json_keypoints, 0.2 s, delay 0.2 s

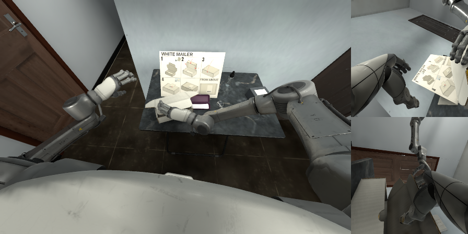R 527 119 142, 76 56 -34, -38 80 46, 85, tips 10 1 134, 24 103 135, 6 102 135, -11 103 131. L 538 319 263, 78 -26 -58, -36 56 -74, 86, tips 10 0 134, 25 -102 136, 7 -103 136, -11 -102 131. Base. Camera 122 13 701, 52 8 -85, 16 -99 0
{"right": {"points": [436.2, 52.7, 182.4, 547.6, 77.1, 117.8, 507.4, 161.6, 166.5], "thumb": [10.4, 0.9, 134.2], "index": [24.5, 103.1, 135.5], "middle": [6.5, 102.0, 135.3], "ring": [-11.0, 102.8, 131.1]}, "left": {"points": [444.4, 349.4, 332.3, 518.2, 348.8, 223.8, 557.0, 288.9, 302.7], "thumb": [10.2, 0.5, 133.7], "index": [25.2, -101.6, 135.5], "middle": [6.6, -102.6, 135.6], "ring": [-11.2, -102.5, 131.1]}, "base": [0.0, 0.0, 0.000]}

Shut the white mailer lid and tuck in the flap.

{"right": {"points": [441.3, 51.2, 189.9, 549.7, 75.9, 120.4, 511.6, 160.3, 171.4], "thumb": [9.8, 0.3, 134.1], "index": [24.8, 102.4, 135.6], "middle": [6.4, 102.7, 135.3], "ring": [-11.0, 102.9, 131.1]}, "left": {"points": [444.9, 350.0, 332.7, 518.9, 349.4, 224.3, 557.6, 289.7, 303.2], "thumb": [10.1, -0.1, 134.1], "index": [25.6, -101.4, 135.3], "middle": [6.6, -102.7, 135.7], "ring": [-11.2, -102.6, 131.1]}, "base": [-0.1, 0.0, 0.000]}
